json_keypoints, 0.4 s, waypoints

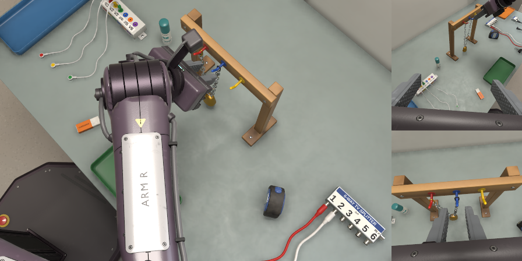R 497 -349 297, 61 -16 -77, -25 -97 0, 26. L 401 68 443, 35 -69 -63, -91 -42 -5, 110. Camera 232 -523 1005, 22 17 -96, 52 -85 -3
{"right": {"points": [423.5, -329.7, 389.8, 502.7, -326.8, 296.8, 491.2, -371.2, 296.9]}, "left": {"points": [359.2, 151.5, 518.6, 342.4, 41.5, 439.6, 460.5, 95.5, 446.4]}}

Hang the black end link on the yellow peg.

{"right": {"points": [455.1, -339.6, 351.5, 534.3, -336.6, 258.6, 522.5, -380.9, 258.3]}, "left": {"points": [359.7, 151.4, 518.3, 343.0, 41.4, 439.3, 461.1, 95.3, 446.2]}}
